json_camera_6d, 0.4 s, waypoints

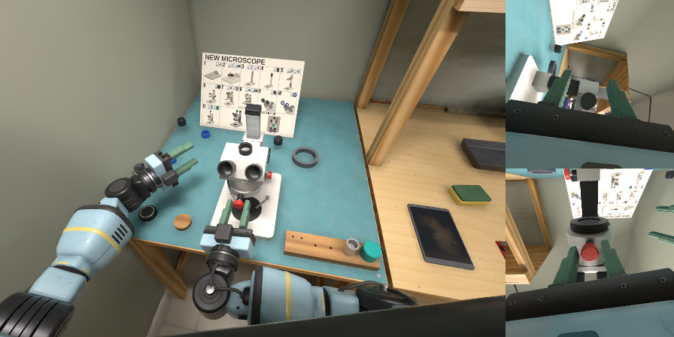R -36 93 585, 19 -73 66, -96 -1 27, 36. L -186 -43 705, 70 -54 46, -1 -66 -75, 56. Base. Head -6 47. Camera 647, 0 -68 -73
{"right": {"position": [-0.036, 0.093, 0.585], "rotation": [0.196, 0.684, 0.703, -0.962, -0.006, 0.274], "gripper": 0.036}, "left": {"position": [-0.186, -0.043, 0.705], "rotation": [-0.713, -0.520, 0.470, -0.012, -0.661, -0.751], "gripper": 0.056}, "base": [0.000, 0.000, 0.000], "head": [-0.100, 0.820]}

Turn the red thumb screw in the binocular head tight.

{"right": {"position": [-0.036, 0.092, 0.586], "rotation": [0.856, 0.450, 0.253, -0.481, 0.518, 0.707], "gripper": 0.036}, "left": {"position": [-0.185, -0.043, 0.704], "rotation": [-0.713, -0.522, 0.469, -0.013, -0.658, -0.753], "gripper": 0.056}, "base": [0.000, 0.000, 0.000], "head": [-0.100, 0.820]}
